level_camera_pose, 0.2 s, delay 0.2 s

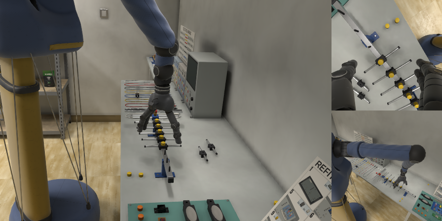R 5 536 1110, -1 100 0, -84 -1 54, 152, tips 0 -91 177, 15 89 178, -15 89 178. Base. Camera 676, 2 37 93, 100 -6 0
R501634528499600500416499554152t500500500i500500500m500500500 B500500500

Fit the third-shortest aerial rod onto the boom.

R502631528499600500415499552134t500512500i500488500m500488500
